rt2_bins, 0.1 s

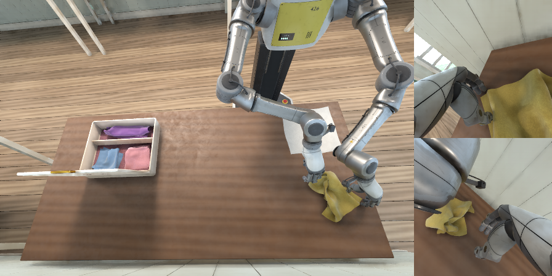R 741 -21 123, 0 0 -100, 99 14 0, 38, tips 14 24 134, 25 78 135, 7 78 135, -11 79 132. L 842 194 28, -1 0 -100, -70 -72 1, 53, tips 13 -17 134, 25 -85 136, 6 -85 135, -11 -86 132. Base. Camera 996 -382 999, -44 -7 -89, 2 100 -9

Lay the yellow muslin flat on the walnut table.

0 128 128 128 128 128 128 162 128 128 128 128 128 128 128 128 128 128 128 128 128 128 126 128 128 128 126 128 128 128 128 128 128 128 128 128 128 128 128 128 128 128
